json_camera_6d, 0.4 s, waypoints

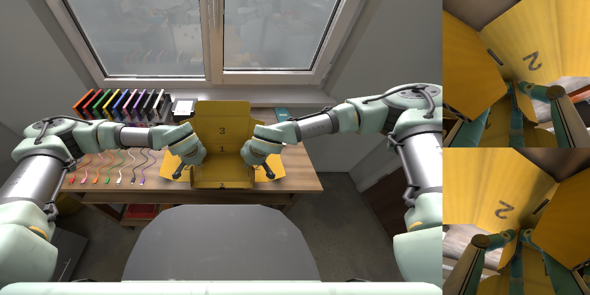R 107 47 637, -6 29 95, -100 -3 -5, 0, tips 0 -9 146, 6 3 146, -4 4 144. L -94 48 639, 5 30 95, -100 4 4, 1, tips 0 12 145, 6 -3 146, -6 -3 147. Base. Head 0 49. Camera 537, 0 -65 -76
{"right": {"position": [0.107, 0.047, 0.637], "rotation": [-0.011, 0.955, -0.295, -0.998, -0.028, -0.052], "gripper": 0.000, "thumb": [0.000, -0.009, 0.146], "index": [0.006, 0.003, 0.146], "middle": [-0.004, 0.004, 0.144]}, "left": {"position": [-0.094, 0.048, 0.639], "rotation": [0.024, 0.954, -0.300, -0.999, 0.037, 0.038], "gripper": 0.001, "thumb": [0.000, 0.012, 0.145], "index": [0.006, -0.003, 0.146], "middle": [-0.006, -0.003, 0.147]}, "base": [0.000, 0.000, 0.000], "head": [0.000, 0.854]}

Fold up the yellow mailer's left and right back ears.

{"right": {"position": [0.109, 0.052, 0.644], "rotation": [-0.011, 0.951, -0.308, -0.999, -0.027, -0.046], "gripper": 0.025, "thumb": [-0.001, 0.015, 0.130], "index": [-0.017, -0.019, 0.124], "middle": [0.020, -0.012, 0.123]}, "left": {"position": [-0.095, 0.018, 0.595], "rotation": [0.030, 0.927, -0.374, -0.996, 0.061, 0.071], "gripper": 0.011, "thumb": [0.000, 0.019, 0.145], "index": [0.013, -0.008, 0.147], "middle": [-0.013, -0.008, 0.147]}, "base": [0.000, 0.000, 0.000], "head": [0.001, 0.854]}
